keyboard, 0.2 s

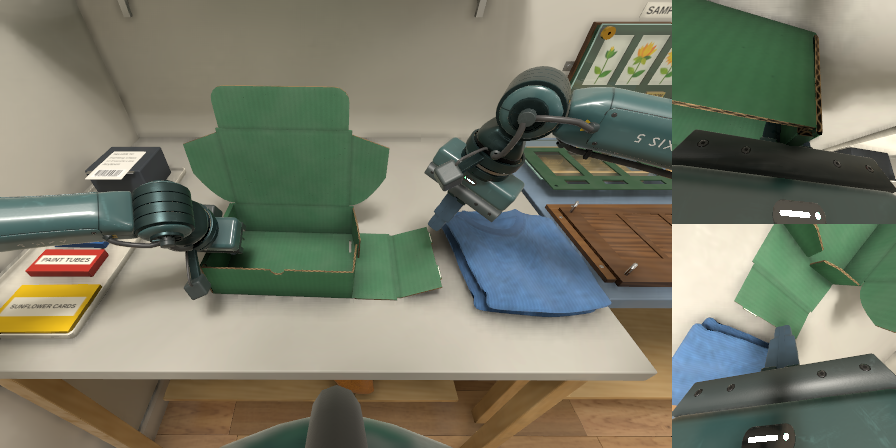R 162 323 366, -23 96 18, -73 -29 62, 0. L -201 412 392, 2 85 53, -100 0 4, 9. Base. Head 0 42. Camera 435, 0 67 74, 100 0 0

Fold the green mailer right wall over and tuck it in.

R> d28 f23 w3 i5 q14 j2 L> x9
